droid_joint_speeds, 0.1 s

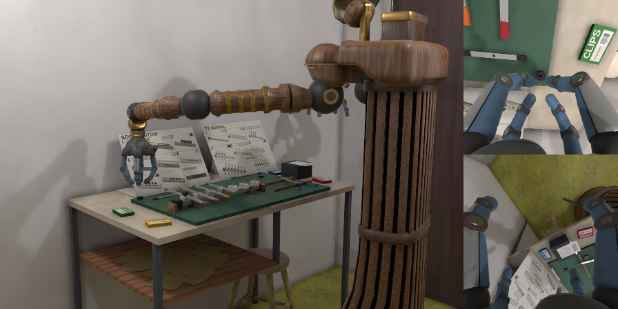R joints 102 116 -94 106 115 -79 -89, 450 -678 318, 0 0 -100, 0 100 0, 195, tips 0 -110 179, 109 0 179, 0 109 179, -109 0 179. L joints 41 87 -97 64 90 -83 -31, 840 381 100, 0 0 -100, -58 81 0, 36, tips 0 28 179, 28 0 179, 0 -28 179, -28 0 179. Torso joints 340. Base. Camera -612 1918 573, 53 -83 -17, -84 -54 0

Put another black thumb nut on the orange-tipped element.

[0.00, 0.00, 0.00, 0.00, 0.00, 0.00, 0.00, 0.00, 0.000, 0.000, 0.000, 0.000, 0.000, 0.000, 0.000, 0.000, 0.000, 0.000, 0.000, 0.000, -0.03, -0.15, -0.03, -0.08, -0.12, 0.08, 0.42, 0.82, 0.000, 0.000, 0.000, 0.000, 0.000, 0.000, 0.000, 0.000, 0.000, 0.000, 0.000, 0.000, 0.001, 0.000, 0.000, 0.00]
